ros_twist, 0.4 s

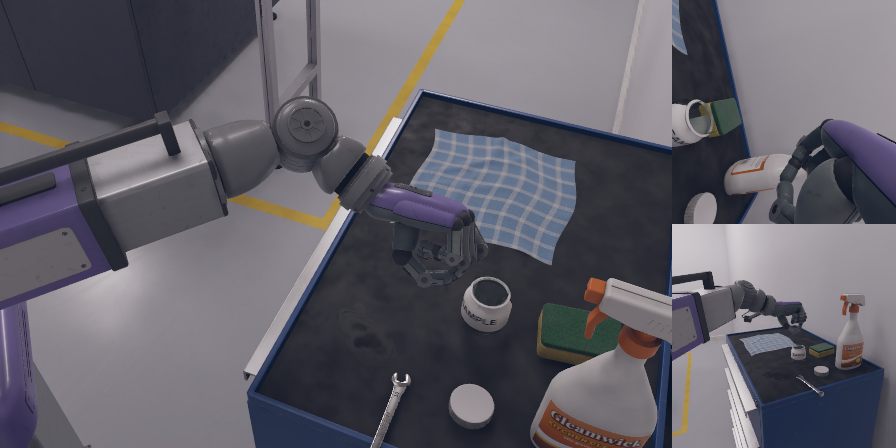R 192 680 149, 65 2 -76, 31 91 29, 0, tips 17 41 103, 20 52 102, 7 32 70, -7 28 64, -17 31 57. Camera 557 392 712, -64 27 -72, 38 92 0

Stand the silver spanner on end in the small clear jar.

twist: {linear: {x: 0.012, y: -0.023, z: -0.013}, angular: {x: 0.01, y: 0.11, z: -0.07}}
gripper: {position: 0.000}
thumb: {thumb_x: -0.004, thumb_y: -0.032, thumb_z: 0.007}
index: {index_x: -0.006, index_y: 0.032, index_z: 0.011}
middle: {middle_x: 0.000, middle_y: 0.008, middle_z: 0.032}
ring: {ring_x: -0.002, ring_y: 0.002, ring_z: 0.016}
little: {little_x: -0.003, little_y: 0.002, little_z: 0.025}
